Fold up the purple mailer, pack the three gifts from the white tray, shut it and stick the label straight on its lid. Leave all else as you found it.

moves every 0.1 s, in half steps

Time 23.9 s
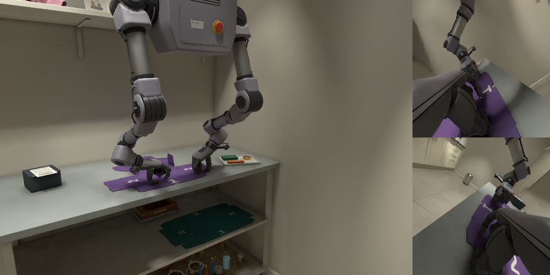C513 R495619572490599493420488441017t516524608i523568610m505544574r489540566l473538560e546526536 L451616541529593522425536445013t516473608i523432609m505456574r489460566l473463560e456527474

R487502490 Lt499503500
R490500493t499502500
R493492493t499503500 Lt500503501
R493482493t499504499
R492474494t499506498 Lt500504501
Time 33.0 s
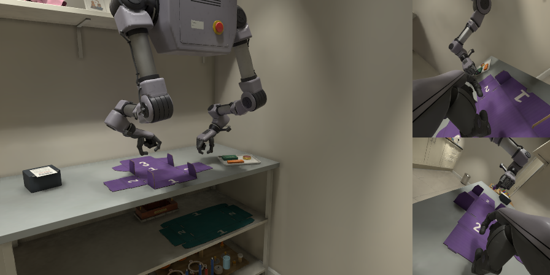C513 R500603607490599492420487441016t515524609i523568610m505544574r489540566l473538560e555526562 L438588557521597515422526443016t516475609i523432609m505456574r489460566l473463560e460527482

hold
hold
hold
R500500500
hold
Lt508496502i501493504m500500503
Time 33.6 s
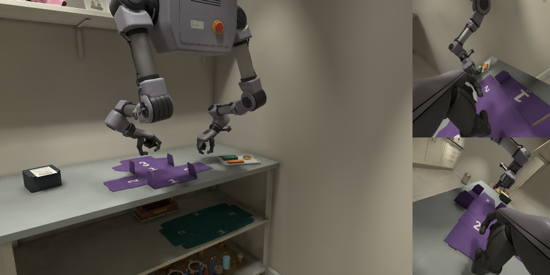C513 R500603607490599493420487441016t515524609i523568610m505544574r489540566l473538560e556526563 L438588556521597515422526443016t516475609i523432609m505456574r489460566l473463560e460527482

Lt531480502i502476510m500494524r500500513l500500503
Lt545460492i505443500m500457549r499482543l500497522
Lt539445476i506441488m500404531r495434550l494465543
Lt510442465i504459482m500401499r492404520l486428530
Lt492459473m500437477r493421490l485426504
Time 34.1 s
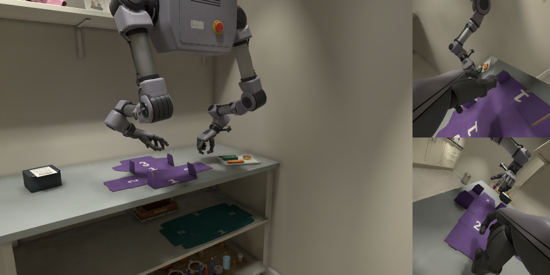C513 R500603607490599493420488441016t515524609i523568610m505544574r489540566l473538560e556526563 L438588556521597515422526443035t570418588i529366605m505368619r484397621l466427605e460527482

Lt492483489i501492493m500486491r496462481
Lt494496499i500498498m500504503r499488490l497485489
Lt495506508i499509508m500543521r501513509l500499498
Lt489513514i498517515m500591502r506567517l507532513
Lt481518515i497526518m500595462r509599483l515572499
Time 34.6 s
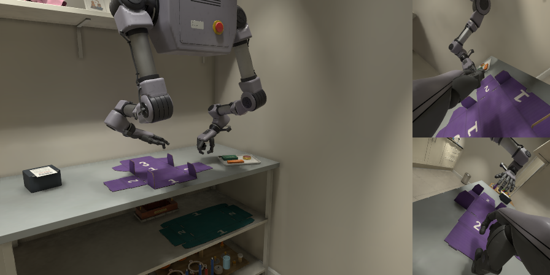C513 R500603607490599493420487441016t515524609i523568610m505544574r489540566l473538560e556526563 L438588556521597515422526443005t555405585i529369609m505402626r483385618l459392597e460527482

Lt479513508i498520512m500558439r506577446l515573467
Lt485510504i499512506m500516456r502532443l508542454
Lt494506502i500505502l501510467
Lt498504503m500500495
R500502500 L500502500r500500497l500500495
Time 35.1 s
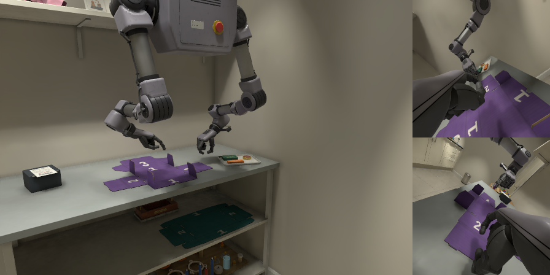C513 R500603607490599493420487441016t515524609i523568610m505544574r489540566l473538560e556526563 L438588556521597515422526443000t534422595i526390621m505460565r489463560l473464557e460527482

R500520500 L500530500499500501500t499500500r500500499
R500542500 L500562500496500504500
R500554500 L500580500496500507500
R500554503 L501582501496500507500
R500538500 L500584500496500507500
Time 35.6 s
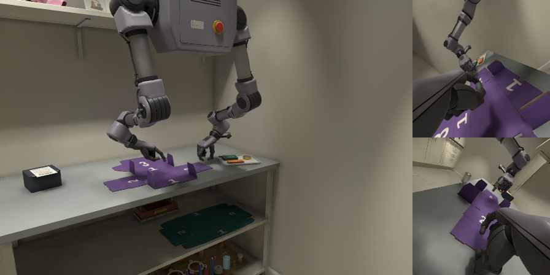C513 R500614607490599492420487441016t515524609i523568610m505544574r489540566l473538560e549527565 L438604556517598512421521442000t533422595i526390621m505460564r489463559l473464555e457528485

L500580500496500507500
R500502500 L499566499
L499548499
R494512497 L497536497
R492524494 L497530497
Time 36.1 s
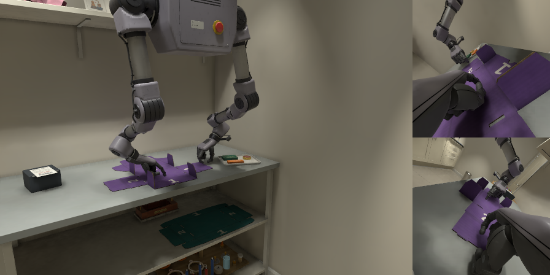C513 R500617607490599493420487441016t515524609i523568610m505544574r489540566l473538560e547528566 L437620556515598510420518442000t533422595i527389620m505460564r489463559l473464555e451530491

R486520489 L497522497
R483508486 Li500502501
R489502489t501501499
R493502493 Li499505503
R496494496 L506510500496498507500i499506503
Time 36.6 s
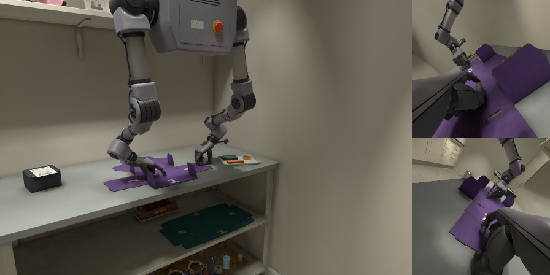C513 R497619605490599493420488441019t515522609i523568610m505544574r489540566l473538560e544529565 L437621556517598512421521443000t533422595i527383618m505460564r489463559l473464555e448530491

R496482493t501504499 Li499507504
R494474491t501505499 Li499508504
R492470491t501506498 Li499509504
R489468489 Li499511505
R486466486t501508497 Li499512505
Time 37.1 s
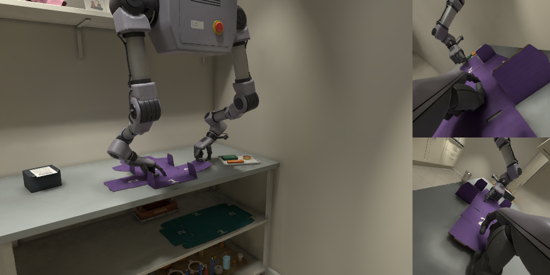C513 R496612604490599493420488441020t515521610i523568610m505544574r489540566l473538560e547528562 L437621556517598512421521443000t533422595i527385619m505460564r489463559l473464555e448530491

R480466483t501509497 Li499512505
R478468480t501509497
R472472477t501509497 Li499512505
R469478474t501509498
R462494470 Li499512504
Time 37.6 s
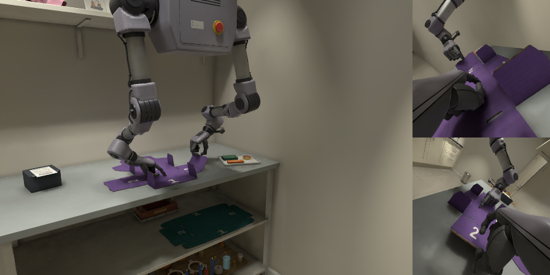C513 R490604601490599493420488441015t516525606i523568610m505544574r489540566l473538560e547529555 L437621556518598512421522443000t533422595i527386620m505460564r489463559l473464555e448530491

R458512466t501506499
R468516470t500503502 Li499512504
R487514481t499498505 Li499514504
Rt499498503 Li498517505
Rt499497503
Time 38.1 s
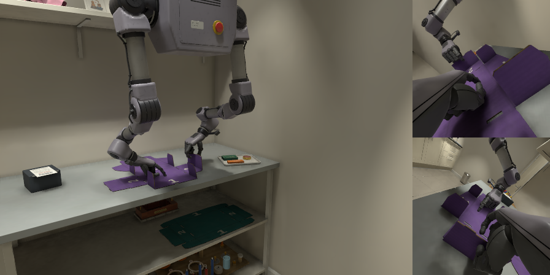C513 R484606596490599493420488441012t516529607i523568610m505544574r489540566l473538560e541530551 L437621556518598512421522443000t533422595i527387620m505460564r489463559l473464555e448530491

R500500500t500497502 Li498517505
Rt500500501i500497500
Rt500501500i499495500 Li498517505
Ri500495500 Li498518505
Rt500500499i500495499
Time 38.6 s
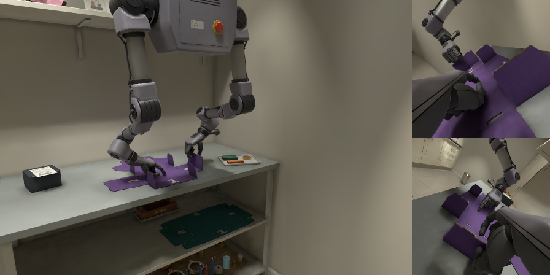C513 R484606596490599493420487441012t516526609i522563610m505544574r489540566l473538560e541530551 L437621556518598512421522443000t533422595i527388620m505460564r489463559l473464555e448530491

Ri500495500
Ri500495500 Li498519506
Ri500495500
Ri500495500
Ri500495500 Li498520505
